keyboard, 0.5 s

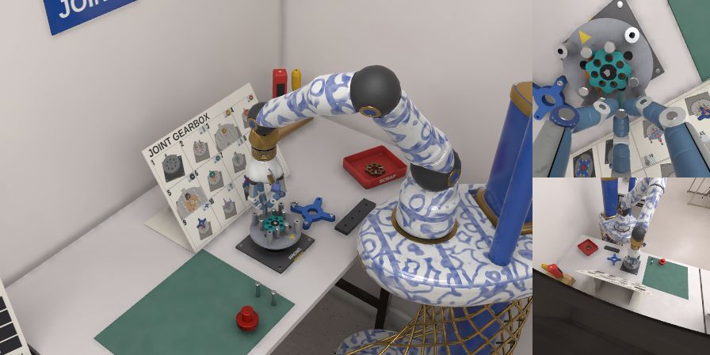R -8 1021 1192, 1 100 0, -98 1 22, 6, tips 0 -12 146, 10 5 146, -9 5 146. Base. Camera 1148, 0 62 78, 100 0 0

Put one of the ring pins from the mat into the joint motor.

> a1 f11 s1 z2
